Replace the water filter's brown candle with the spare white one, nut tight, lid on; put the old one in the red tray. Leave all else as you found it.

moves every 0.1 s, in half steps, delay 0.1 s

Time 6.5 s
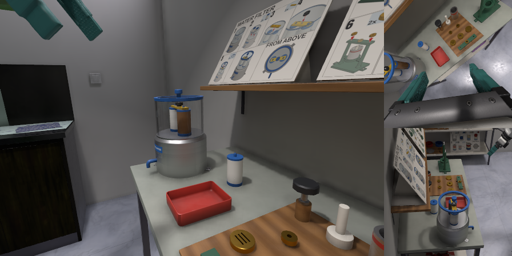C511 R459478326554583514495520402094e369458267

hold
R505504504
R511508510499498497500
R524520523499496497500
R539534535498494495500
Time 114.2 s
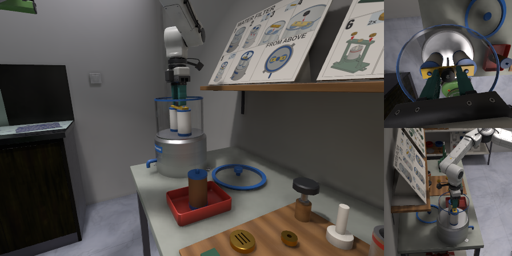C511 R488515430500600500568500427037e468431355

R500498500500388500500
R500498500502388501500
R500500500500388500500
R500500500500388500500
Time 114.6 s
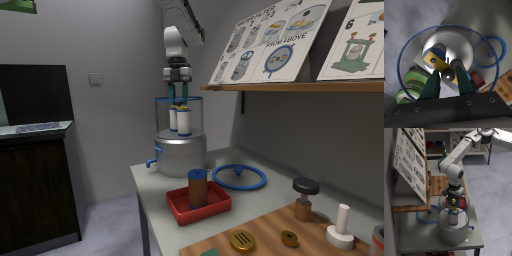C511 R488515430500600500600500499037e468434353

R497498501500388500500
R499500497500388500500
R500500500500388500500
R500500500500388500500
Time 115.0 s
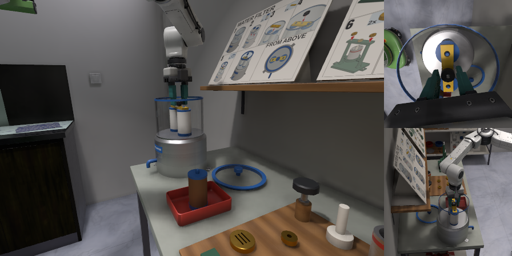C511 R488515430500600500570500571037e468436353

R500500500500388500500
R500498500500388500500
R500498500500394500500
R498500499500418500500
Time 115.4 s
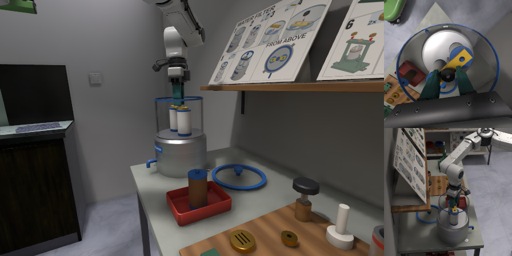C511 R488515430500600500497500600037e468438352

R498500499500446500500
R500500500500460500500
R500498500500462500500
R500498500500464500500
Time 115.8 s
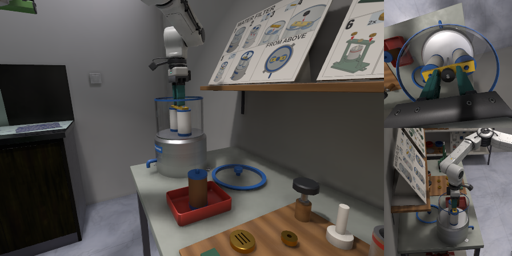C511 R488515430500600501458500591037e468439352

R500498500498466499500
R500500500498478499500
hold
hold
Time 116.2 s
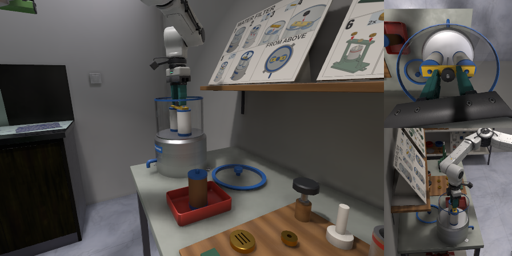C511 R488515430500600500441500581037e469439352

R500500500500500500463
hold
hold
hold
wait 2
